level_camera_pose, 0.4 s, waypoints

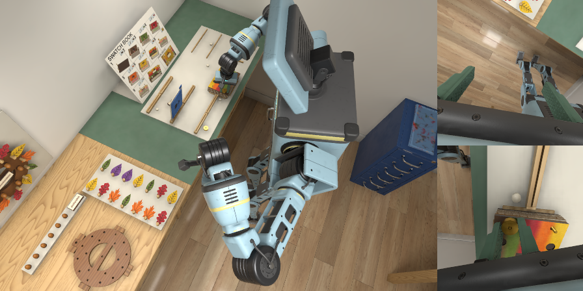R 108 1258 978, 0 100 0, -100 0 10, 25. L 31 891 327, 0 100 0, 16 0 99, 110. Base. Camera 2120, 5 89 45, 100 -6 0
R527814494500600500400500510025 L508723332500600500516500599110 B500500500

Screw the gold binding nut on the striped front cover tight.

R527814494500600500409500542000
